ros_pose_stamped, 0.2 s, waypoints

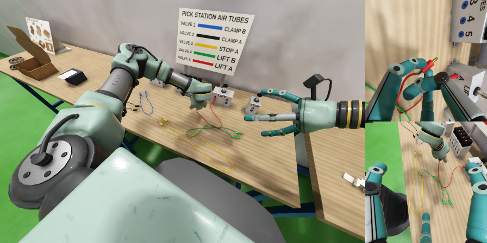R 436 -30 318, 9 81 -58, 83 -38 -40, 142, tips 0 -82 147, 71 41 147, -71 41 147. L 587 257 84, 46 26 -85, 65 55 52, 19, tips 0 -29 101, 12 -1 145, -12 -1 145. Base. Head 33 52. Camera 90 41 608, 52 33 -79, 54 -84 0
right_pose: {position: {x: 0.4361, y: -0.0301, z: 0.3175}, orientation: {x: -0.792, y: -0.405, z: -0.253, w: 0.380}}
right_gripper: {position: 0.1421}
right_thumb: {thumb_x: 0.0000, thumb_y: -0.0818, thumb_z: 0.1467}
right_index: {index_x: 0.0707, index_y: 0.0408, index_z: 0.1467}
right_middle: {middle_x: -0.0707, middle_y: 0.0408, middle_z: 0.1467}
left_pose: {position: {x: 0.5869, y: 0.2565, z: 0.0842}, orientation: {x: 0.417, y: 0.867, z: 0.226, w: 0.156}}
left_gripper: {position: 0.0190}
left_thumb: {thumb_x: 0.0000, thumb_y: -0.0285, thumb_z: 0.1012}
left_index: {index_x: 0.0117, index_y: -0.0013, index_z: 0.1452}
left_middle: {middle_x: -0.0122, middle_y: -0.0013, middle_z: 0.1450}
base: {forward: 0.0000, left: 0.0000, turn_left: 0.000}
head: {pan: 0.569, tilt: 0.905}

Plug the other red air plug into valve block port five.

right_pose: {position: {x: 0.4362, y: -0.0304, z: 0.3175}, orientation: {x: -0.792, y: -0.405, z: -0.253, w: 0.379}}
left_pose: {position: {x: 0.6020, y: 0.2725, z: 0.0848}, orientation: {x: 0.460, y: 0.845, z: 0.212, w: 0.171}}
left_gripper: {position: 0.0040}
left_thumb: {thumb_x: 0.0000, thumb_y: -0.0285, thumb_z: 0.1022}
left_index: {index_x: -0.0034, index_y: -0.0001, index_z: 0.1382}
left_middle: {middle_x: 0.0037, middle_y: -0.0002, middle_z: 0.1375}
